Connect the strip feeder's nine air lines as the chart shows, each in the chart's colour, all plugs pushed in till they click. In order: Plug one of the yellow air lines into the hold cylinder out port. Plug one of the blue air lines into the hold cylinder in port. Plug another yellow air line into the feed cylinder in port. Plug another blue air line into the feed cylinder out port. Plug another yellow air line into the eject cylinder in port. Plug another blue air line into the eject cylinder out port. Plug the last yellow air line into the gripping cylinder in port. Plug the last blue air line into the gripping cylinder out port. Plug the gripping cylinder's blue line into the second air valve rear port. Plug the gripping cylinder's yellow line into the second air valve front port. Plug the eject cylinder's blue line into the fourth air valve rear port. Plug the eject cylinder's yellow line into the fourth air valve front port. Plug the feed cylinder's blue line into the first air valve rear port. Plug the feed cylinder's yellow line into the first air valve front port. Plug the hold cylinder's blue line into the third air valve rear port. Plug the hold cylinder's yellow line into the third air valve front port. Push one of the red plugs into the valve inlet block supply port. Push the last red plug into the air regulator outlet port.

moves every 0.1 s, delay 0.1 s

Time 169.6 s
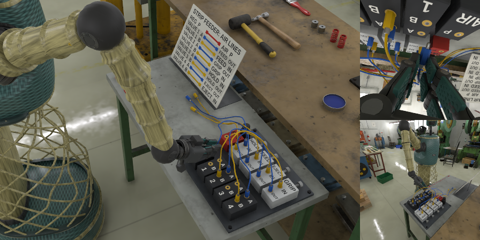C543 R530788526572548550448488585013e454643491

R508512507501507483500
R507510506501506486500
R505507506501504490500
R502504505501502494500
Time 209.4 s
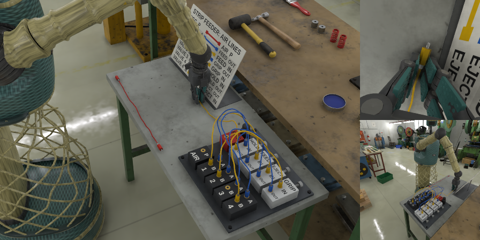C543 R523818629499600502593500537014e476659582

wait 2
R500496499
R500492498
R502485494500499499500e498489490
R504478489499497499500
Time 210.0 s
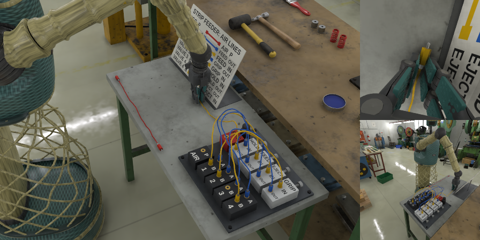C543 R523816629499600502593500537013e475658581

R506470481499494497500
R507466474498491495500
R508462468497488494500
R509461463496486493500e482465478
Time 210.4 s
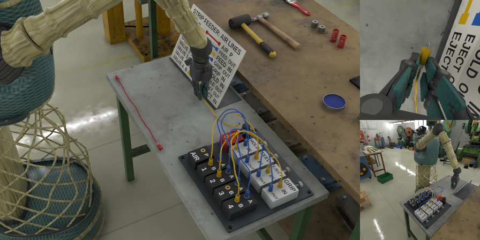C543 R525804621504600501589496545013e471648575

R511460461497485492500e481465475
R510460461497485492500e479466475
R510460461496485492500e478467476
R509461461496485492500e477469475
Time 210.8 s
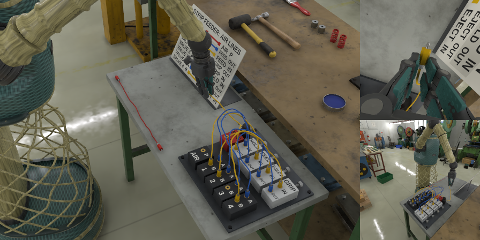C543 R530787604516599499576488564013e463632564

R510461462496485492500e476471474
R509461462496485492500e476473471
R509460462497485491500e475474469
R509460462497485491500e474476466
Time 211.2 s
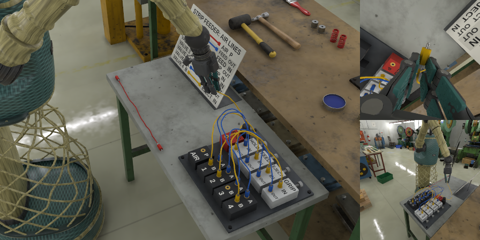C543 R534770588529596499557484580013e453619552

R509462461496485492500e474480463
R508464460496486492500e475483461
R508470458497486491500e476486461
R507476455498485490500
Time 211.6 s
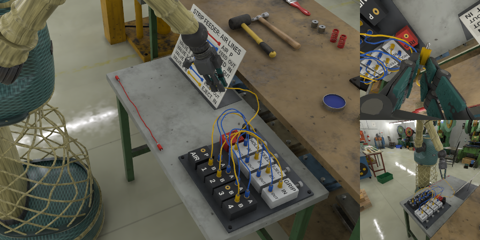C543 R537754570541591502535482592013e441610535

R508484451499486490500
R507490449499486489500
R507494447499486489500
R506494448499486489500
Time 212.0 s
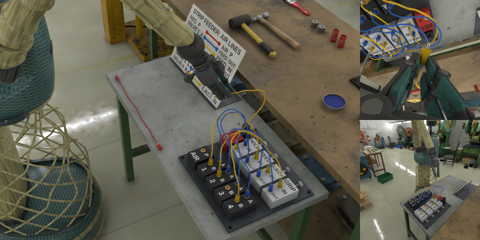C543 R540746549553584511511480597013e433607520

R505498448499486489500e495500490
R502504449499486489500e501501498
R498512455499487489500e507507494
R494520458499488489500
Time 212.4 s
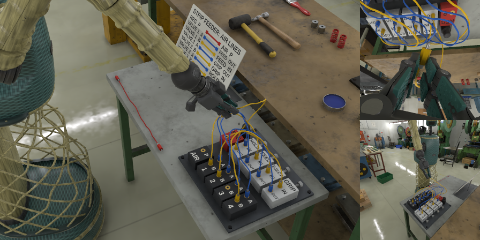C543 R542746527563575523487481597013e430609510

R489530459499488489500
R486537462499488490500
R485539465499489490500
R487538468499491489500
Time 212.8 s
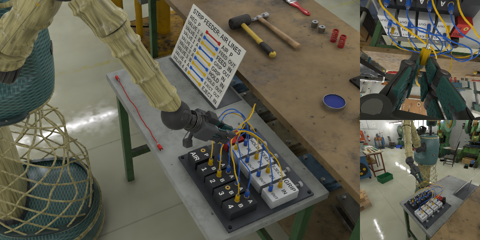C543 R537758509569564534466487593013e435618499

R491535475500493489500
R496534483501495489500
R502532492502497488500
R507531499503500488500
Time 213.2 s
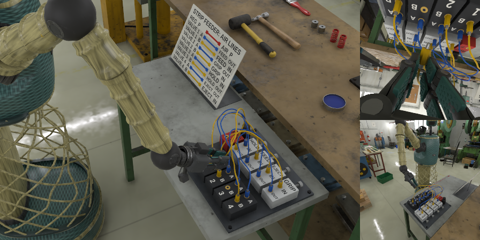C543 R533773498574553542454494589013e440634482

R508530501504502488500
R508529502504502488500
R507526502504501489500
R507521503503501491500
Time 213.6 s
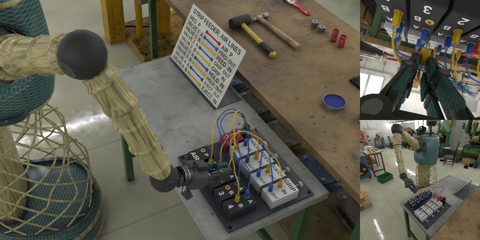C543 R537787497583536543455498589013e446653471

R505514503502501494500
R503508502501501496500
R501503502
hold
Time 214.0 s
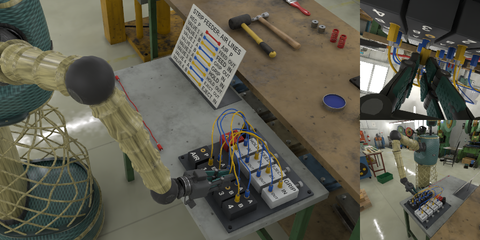C543 R539794497587526543456500590013e449665466

hold
hold
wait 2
R499499502
hold
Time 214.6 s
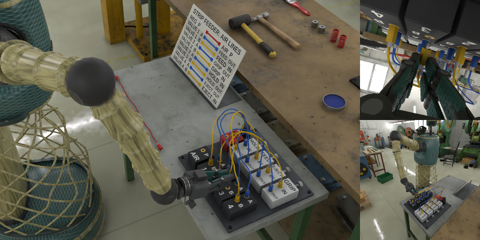C543 R539794497587526543456500590013e449666466

hold
R500499501
hold
R501500501501500498500
R503501502504500493500
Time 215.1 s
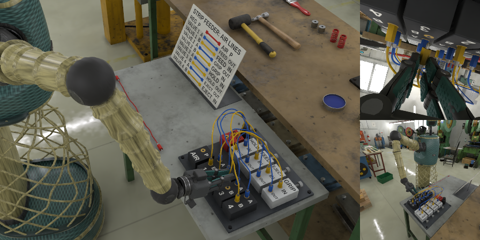C543 R539794498587526543456500590013e449665466

R505502503507500487500
R504505501507500486500
R501507499506500488500e498536484
R499506500503500493500
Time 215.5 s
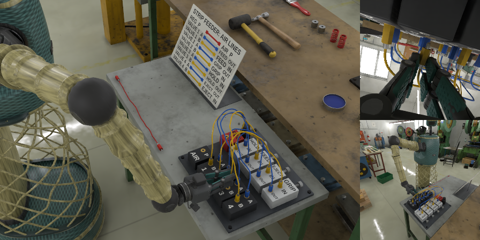C543 R541796498590507544456500590013e449676461

R498505500
R499504501
R499505501500500500500
R499507500
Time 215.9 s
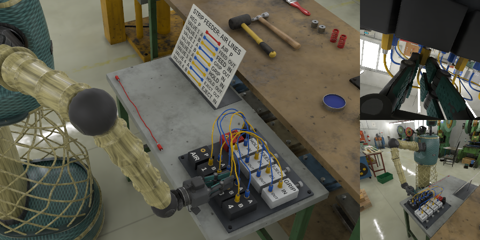C543 R540798498590503544456500590013e449683459

R499507500
R500508501
R500509501
hold
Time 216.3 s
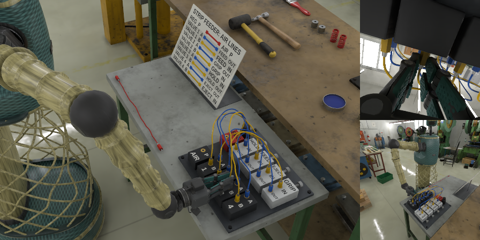C543 R540799498590501544456501590013e450685459

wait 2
R498508499
R498507498
R497508498
R496508498
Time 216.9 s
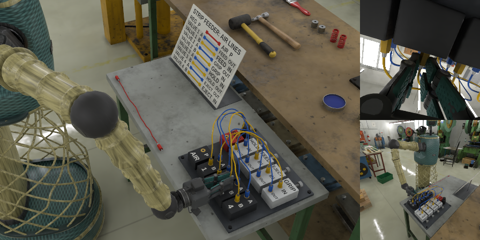C543 R540799498590501544456500590013e450686459

R496508497
hold
R497508498
R498506499
